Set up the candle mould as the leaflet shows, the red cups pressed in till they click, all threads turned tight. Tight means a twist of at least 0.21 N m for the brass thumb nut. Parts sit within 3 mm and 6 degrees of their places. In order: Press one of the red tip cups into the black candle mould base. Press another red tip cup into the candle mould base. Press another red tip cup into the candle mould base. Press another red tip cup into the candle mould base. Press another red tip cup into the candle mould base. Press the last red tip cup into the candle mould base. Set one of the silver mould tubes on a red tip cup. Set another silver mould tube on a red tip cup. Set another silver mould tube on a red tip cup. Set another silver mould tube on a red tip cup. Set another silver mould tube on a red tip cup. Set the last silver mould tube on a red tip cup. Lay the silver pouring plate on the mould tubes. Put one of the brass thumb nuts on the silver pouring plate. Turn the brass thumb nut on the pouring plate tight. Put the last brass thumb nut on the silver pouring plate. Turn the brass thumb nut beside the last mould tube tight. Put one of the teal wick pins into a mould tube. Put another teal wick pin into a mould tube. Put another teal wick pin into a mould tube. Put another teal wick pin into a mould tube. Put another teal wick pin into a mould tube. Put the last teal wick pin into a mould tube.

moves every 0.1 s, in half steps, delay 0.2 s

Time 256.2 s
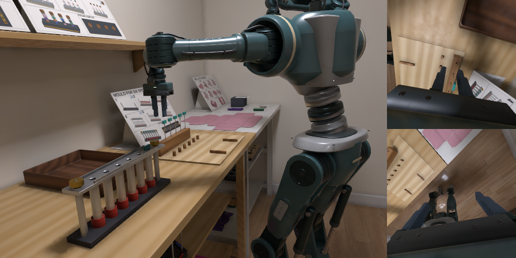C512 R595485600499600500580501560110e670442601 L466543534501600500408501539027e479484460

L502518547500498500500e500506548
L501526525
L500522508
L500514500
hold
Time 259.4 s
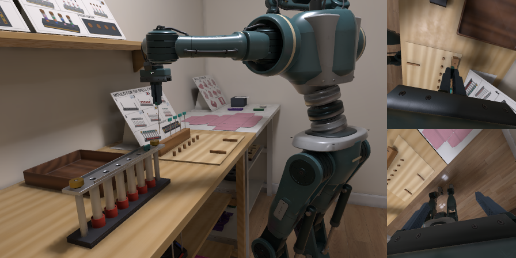C512 R595485600499600500580501560110e671441601 L464529522499600500408499539007e481481449

L489478401499502498500
L491478402
L489478403e544516438
L489478401498500501500e548520444
L489478401e547520450
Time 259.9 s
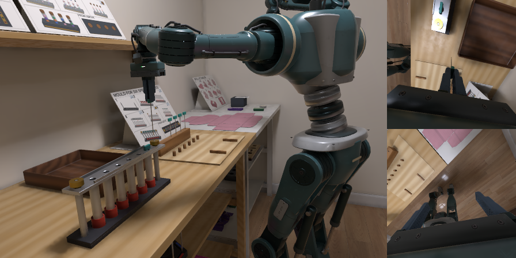C512 R595485600499600500580501560110e671441601 L462522495500600501408500540007e492483427

L491480402
L490484400e549500454
L489484401e549484456
Re498500501 L490486407e551472461
L491492417e547466469
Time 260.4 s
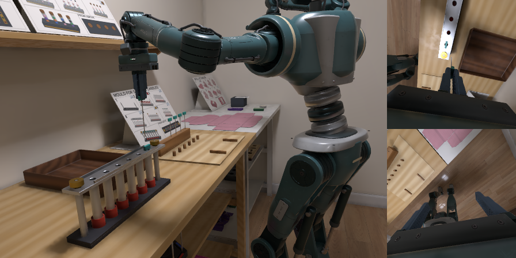C512 R595484600499600500580501560110e670442601 L459517467500600501408500540007e506487413

L493506437e540468475
L495522462e527474485
L497526482500502500500e515482493
L499520496e509496495
hold
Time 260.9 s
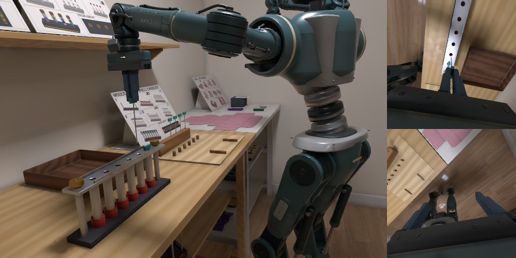C512 R595485600499600500580501560110e670442601 L457517447500600500408500540007e517479405

L500502500
hold
hold
L502522501
L504546501502498499500
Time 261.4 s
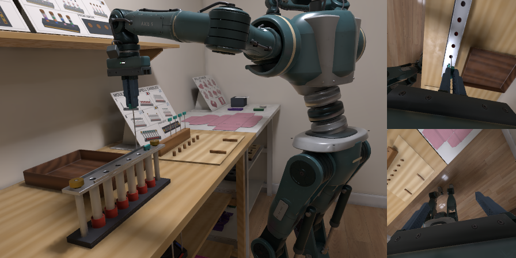C512 R595485600499600500580501560110e670442601 L457520447500600500409500541007e518478404

L502562499
L499576498
L499580498
L502574499e498506501
L502560499e496512501
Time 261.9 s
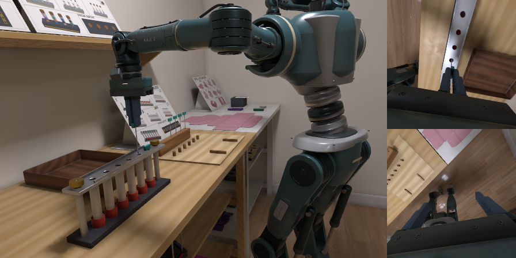C512 R595485600499600500580501560110e670442601 L457536447500600501408500540007e520478404

L500546500e496508501
L500534500
L500528500
L500526500
L500520500
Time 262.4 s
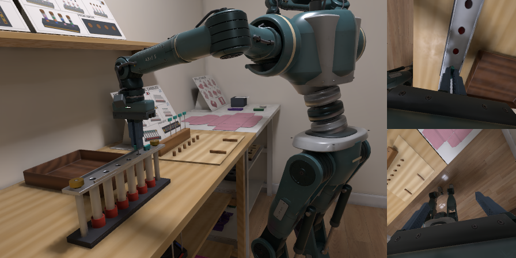C512 R595485600499600500580501560110e670441601 L457550447500600501408499540007e519480404

L500512500
hold
hold
hold
L500500500500500500510
L500500500500500500507
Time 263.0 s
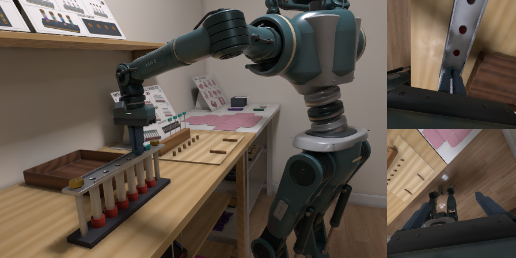C512 R595485600499600500580501560110e670441601 L457553447500600501408499540007e518480404

hold
hold
L500488508500500500510
L502466520
L506462548
